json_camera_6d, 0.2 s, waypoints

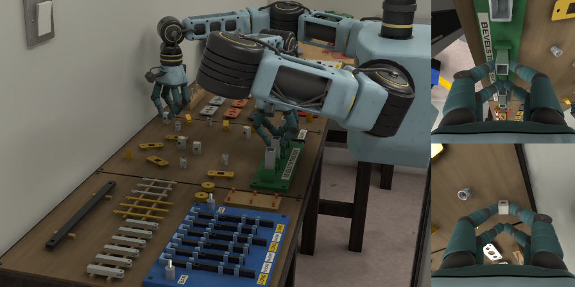R -120 -86 1693, -2 93 37, -78 -24 57, 12, tips 19 -13 130, 19 15 131, -19 7 128, -19 -5 128. L 136 -16 1398, 6 83 56, -96 -9 25, 13, tips 19 13 131, 19 -16 131, -19 -5 127, -19 7 128. Base. Camera 573, 2 -93 -37
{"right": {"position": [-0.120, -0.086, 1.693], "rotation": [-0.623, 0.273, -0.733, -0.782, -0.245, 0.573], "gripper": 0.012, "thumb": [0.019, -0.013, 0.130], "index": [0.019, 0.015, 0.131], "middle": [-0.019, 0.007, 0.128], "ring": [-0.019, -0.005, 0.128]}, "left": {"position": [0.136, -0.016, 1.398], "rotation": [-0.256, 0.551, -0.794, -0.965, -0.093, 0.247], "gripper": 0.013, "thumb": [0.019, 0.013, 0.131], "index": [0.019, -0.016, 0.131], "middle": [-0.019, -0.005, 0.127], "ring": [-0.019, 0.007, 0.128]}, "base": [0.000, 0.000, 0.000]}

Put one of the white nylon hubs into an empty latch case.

{"right": {"position": [-0.120, -0.086, 1.693], "rotation": [-0.623, 0.272, -0.733, -0.782, -0.245, 0.573], "gripper": 0.000, "thumb": [0.019, -0.002, 0.126], "index": [0.019, -0.002, 0.124], "middle": [-0.019, -0.002, 0.123], "ring": [-0.019, 0.004, 0.123]}, "left": {"position": [0.136, -0.016, 1.398], "rotation": [-0.256, 0.551, -0.794, -0.965, -0.093, 0.246], "gripper": 0.000, "thumb": [0.019, 0.001, 0.126], "index": [0.019, 0.004, 0.123], "middle": [-0.019, 0.003, 0.123], "ring": [-0.019, -0.001, 0.123]}, "base": [0.000, 0.000, 0.000]}
